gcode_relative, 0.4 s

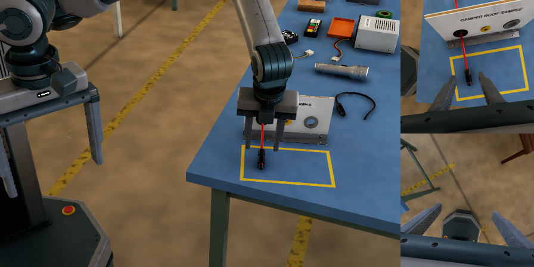R 662 4 274, 0 0 -100, 0 -100 0, 128. L 579 517 61, -18 16 -97, 66 75 0, 56. Camera 1267 -143 770, -66 46 -59, 56 83 1

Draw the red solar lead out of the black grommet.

T2 G91 G1 X-3.4 Y3.8 Z-26.0 A-0.4 B-0.1 C0.6 S55.8
